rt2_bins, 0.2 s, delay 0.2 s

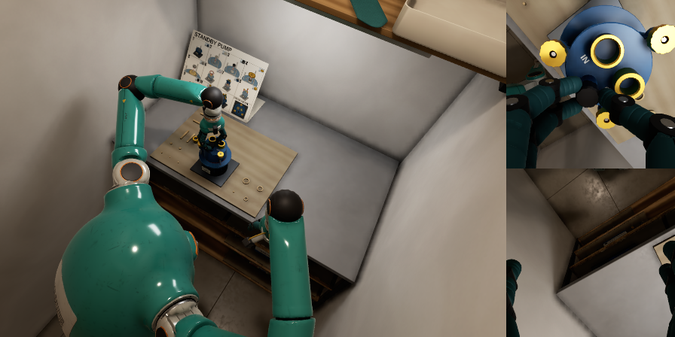R 325 -181 358, 0 0 -100, 0 100 0, 126, tips 0 -75 146, 12 74 147, -12 74 147. L 398 314 201, 0 0 -100, 99 -14 0, 13, tips 0 15 145, 12 -16 146, -12 -15 146. Base. Camera 72 -377 1145, 36 45 -82, 87 -49 11

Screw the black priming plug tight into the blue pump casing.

0 128 128 128 128 128 128 0 128 128 128 128 128 128 128 128 128 127 127 128 128 129 37 254 128 128 128 128 129 128 128 127 129 128 128 128
